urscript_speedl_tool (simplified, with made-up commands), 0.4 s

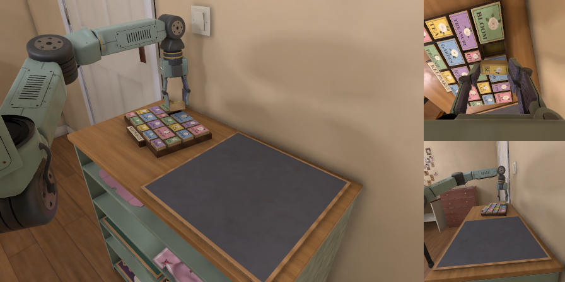R -127 404 916, 0 100 -1, 92 0 38, 55. Base. Camera 494, 0 53 84, 100 0 0

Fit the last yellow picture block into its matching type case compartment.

speedl(in_tool([0.057, -0.002, 0.033, 0.01, 0.01, -0.41]), a=5)
rq_move(159)
set_base([0.000, 0.000, 0.000])
